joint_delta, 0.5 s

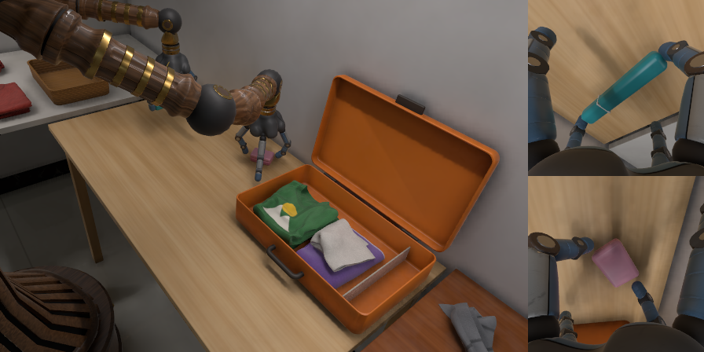R joints 57 60 -92 70 63 -71 80, 762 -451 39, 12 6 -99, 43 -90 0, 94, tips 0 -58 178, 144 0 160, 0 55 178, -144 0 159. L joints 9 65 -85 66 65 -84 45, 747 -66 123, 0 0 -100, -98 22 0, 164, tips 0 93 179, 117 0 176, 0 -91 179, -116 0 177. Torso joints 431. Base. Camera -288 -1009 850, 70 36 -61, 51 -85 8

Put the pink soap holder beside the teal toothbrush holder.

R494494501486497508494504t500500500i502500498m500504501r499500499 L513519502534515476516485t500485501i500500500m500521501r500500500 B500500500
